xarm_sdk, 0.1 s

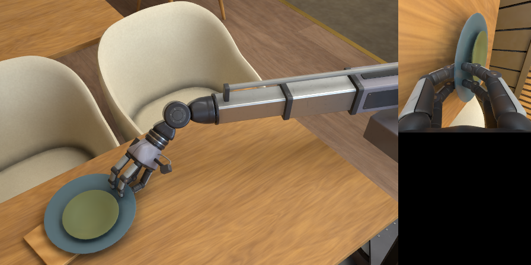R 359 940 40, -11 83 -55, -7 55 84, 0, tips 19 -13 145, 18 1 143, -18 1 143, -18 -13 145. Camera -328 1168 972, 57 -40 -72, -58 -82 0
arm.set_servo_cartesian([358.6, 939.5, 40.0, 123.4, -0.1, -172.4])
arm.set_gripper_position(0)
arm.move_thumb(18.5, -12.6, 144.5)
arm.move_index(18.4, 0.7, 143.1)
arm.move_middle(-18.4, 0.7, 143.2)
arm.move_ring(-18.4, -12.7, 144.9)

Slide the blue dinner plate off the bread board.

arm.set_servo_cartesian([362.4, 914.2, 38.9, 123.7, -0.1, -172.4])
arm.move_thumb(18.5, 8.0, 133.5)
arm.move_index(18.4, -26.6, 123.7)
arm.move_middle(-18.4, -27.3, 122.2)
arm.move_ring(-18.4, 18.3, 126.9)
